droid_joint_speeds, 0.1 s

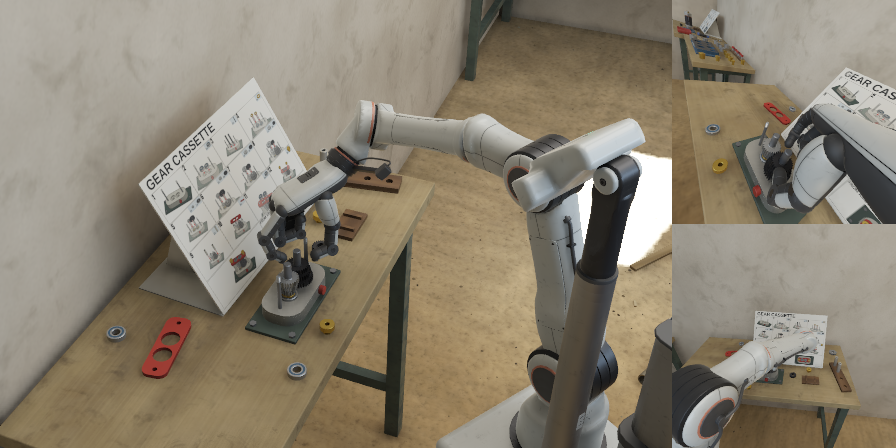R joints -5 13 98 27 86 -106, 542 235 86, -21 24 -95, 31 94 17, 27, tips 24 34 155, 24 100 157, 9 64 90, -14 61 80, -31 59 73. Torso joints 325. Base. Camera -624 947 1246, 65 -44 -62, -57 -82 -1

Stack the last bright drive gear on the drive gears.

[0.17, -0.01, -0.20, -0.05, -0.02, 0.25, 0.78, 0.000, 0.000, 0.000, 0.000, 0.000, 0.000, 0.000, -0.004, 0.034, 0.000, -0.014, 0.012, 0.000, 0.000, 0.000, 0.000, 0.000, 0.000, 0.00]
